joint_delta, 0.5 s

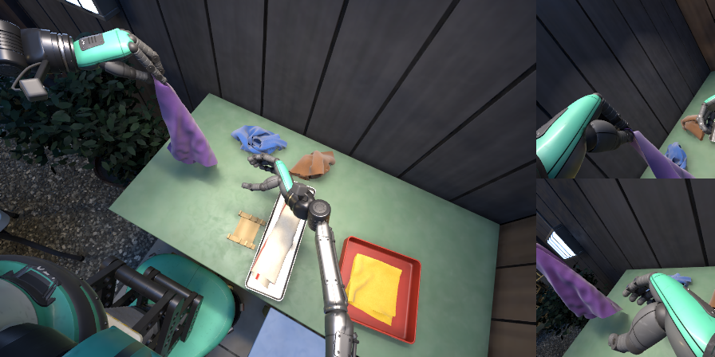R joints 57 66 -72 93 156 -38 -17, 498 -153 969, -25 89 -37, 96 27 0, 63, tips 15 8 124, 21 86 125, 4 85 125, -13 86 121, -27 88 109. L joints 61 52 -38 124 60 -55 27, 508 67 1178, 39 -39 -84, -69 49 -54, 0, tips 13 -45 125, 18 -53 126, 3 -48 126, -13 -47 121, -27 -49 109. Torso joints 286. Base. Camera 238 -305 1560, 41 15 -90, 45 -89 5

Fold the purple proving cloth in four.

R475464544466460454519499t500499500 L491517515470635541362500t504475490i502517493m501507496r500500500l500500500 B500500500
